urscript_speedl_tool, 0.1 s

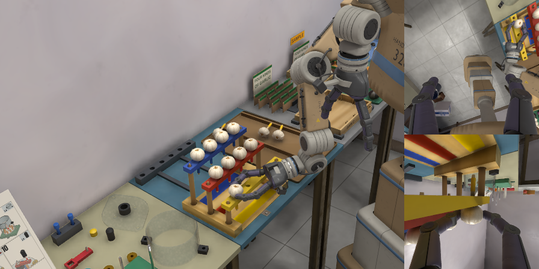R 32 864 1026, -95 23 -23, 23 0 -97, 34, tips 0 -25 146, 0 26 146. L 271 565 857, 0 100 0, -40 0 92, 126, tips 0 75 146, 0 -74 147. Base. Camera 994, -4 54 84, 100 8 0

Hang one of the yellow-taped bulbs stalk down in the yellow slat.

speedl(in_tool([0.000, 0.000, 0.000, 0.00, 0.00, 0.00]), a=5) # right
rq_move(213) # right
set_thumb([0.000, -0.045, 0.010]) # right
set_index([0.000, 0.065, 0.015]) # right
speedl(in_tool([0.000, 0.000, 0.000, 0.00, 0.00, 0.00]), a=5) # left
rq_move(0) # left
set_thumb([0.000, 0.000, 0.000]) # left
set_index([0.000, 0.000, 0.000]) # left
set_base([0.000, 0.000, 0.00])
